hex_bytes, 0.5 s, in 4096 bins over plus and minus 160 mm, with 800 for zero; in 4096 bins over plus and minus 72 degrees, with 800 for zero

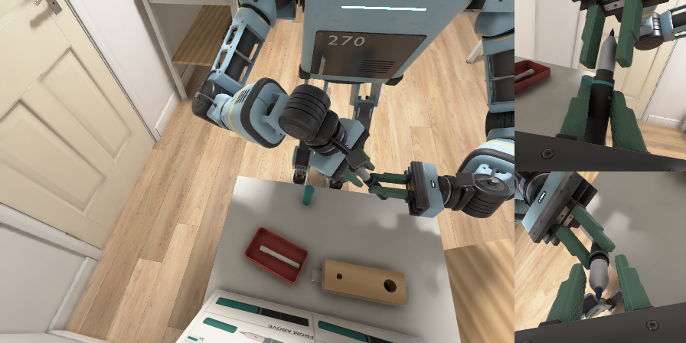R 196 469 280, 65 75 -14, -60 40 -69, 32. L 233 505 276, -98 3 19, 19 1 98, 22. Base. Camera 614, -5 85 53, 100 6 0

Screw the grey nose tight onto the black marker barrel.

7F380E66A7FB8017FD870800800800800800800FFF800800800
